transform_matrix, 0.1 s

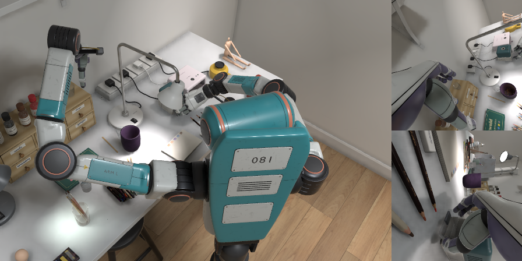R 650 122 34, 43 52 -74, -71 70 8, 59, tips 15 9 123, 24 83 123, 7 84 123, -8 28 64, -17 31 57. L 413 471 451, 0 0 -100, -100 0 0, 93, tips 15 10 122, 21 -103 119, 4 -105 123, -13 -106 119, -28 -101 98. Camera -599 271 1277, 66 -11 -74, -11 -99 6
right matrix: -0.559 -0.710 0.428 0.650 -0.493 0.700 0.517 0.122 -0.667 0.079 -0.741 0.034; gripper: 0.059; thumb: 0.015 0.009 0.123; index: 0.024 0.083 0.123; middle: 0.007 0.084 0.123; ring: -0.008 0.028 0.064; little: -0.017 0.031 0.057
left matrix: 0.001 -1.000 -0.001 0.413 -1.000 -0.001 0.000 0.471 0.000 0.001 -1.000 0.451; gripper: 0.093; thumb: 0.015 0.010 0.122; index: 0.021 -0.103 0.119; middle: 0.004 -0.105 0.123; ring: -0.013 -0.106 0.119; little: -0.028 -0.101 0.098

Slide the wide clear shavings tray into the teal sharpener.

right gripper: 0.061; thumb: 0.015 0.009 0.122; index: 0.024 0.084 0.123; middle: 0.007 0.085 0.123; ring: -0.008 0.028 0.063
left matrix: 0.000 -1.000 -0.001 0.413 -1.000 0.000 0.000 0.471 0.000 0.001 -1.000 0.451
